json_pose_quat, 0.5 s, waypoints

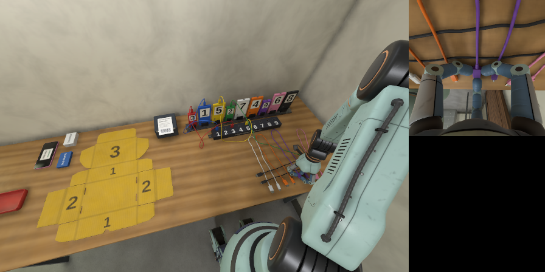R 201 -319 782, -18 -1 -98, -47 -88 9, 17, tips 0 -16 132, 14 9 132, -14 9 130. Base. Camera 43 193 1509, 56 -14 -82, -24 -97 0
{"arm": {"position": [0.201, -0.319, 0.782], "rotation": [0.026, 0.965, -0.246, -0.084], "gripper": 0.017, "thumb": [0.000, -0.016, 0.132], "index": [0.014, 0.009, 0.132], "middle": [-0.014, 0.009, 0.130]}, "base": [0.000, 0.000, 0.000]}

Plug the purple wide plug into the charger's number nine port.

{"arm": {"position": [0.202, -0.320, 0.837], "rotation": [0.022, 0.967, -0.238, -0.084], "gripper": 0.001, "thumb": [0.000, -0.012, 0.130], "index": [0.009, 0.006, 0.129], "middle": [-0.010, 0.006, 0.129]}}
